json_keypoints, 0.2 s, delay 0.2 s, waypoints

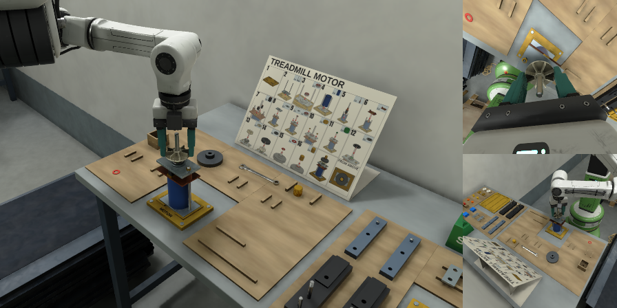R 621 2 174, 0 0 -100, 71 -71 0, 55. Base. Camera 112 -620 686, 63 56 -55, 68 -73 3
{"arm": {"points": [620.4, 1.2, 293.9, 594.1, 27.9, 174.0, 647.0, -24.7, 173.9]}, "base": [0.0, 0.0, 0.000]}

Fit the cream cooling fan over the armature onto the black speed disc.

{"arm": {"points": [620.2, 1.8, 294.0, 590.1, 31.8, 173.9, 650.8, -28.6, 174.1]}, "base": [0.0, 0.1, 0.001]}
